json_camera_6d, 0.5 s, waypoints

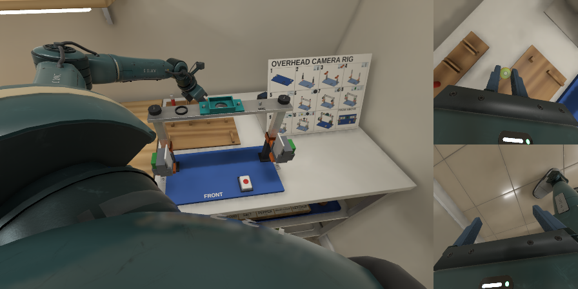R 333 773 514, 1 66 75, -100 -2 3, 110. L -54 -180 765, 39 34 86, 61 60 -51, 23. Base. Head 43 49. Camera 1327, 0 -66 -75
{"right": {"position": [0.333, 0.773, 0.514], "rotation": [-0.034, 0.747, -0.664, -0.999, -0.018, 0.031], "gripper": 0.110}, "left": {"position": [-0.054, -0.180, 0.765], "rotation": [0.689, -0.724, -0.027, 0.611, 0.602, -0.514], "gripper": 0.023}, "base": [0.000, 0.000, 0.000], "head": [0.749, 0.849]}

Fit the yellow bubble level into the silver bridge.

{"right": {"position": [0.334, 0.773, 0.514], "rotation": [-0.035, 0.747, -0.664, -0.999, -0.019, 0.032], "gripper": 0.110}, "left": {"position": [-0.060, -0.166, 0.725], "rotation": [0.690, -0.723, -0.025, 0.609, 0.599, -0.519], "gripper": 0.000}, "base": [0.000, 0.000, 0.000], "head": [0.749, 0.849]}
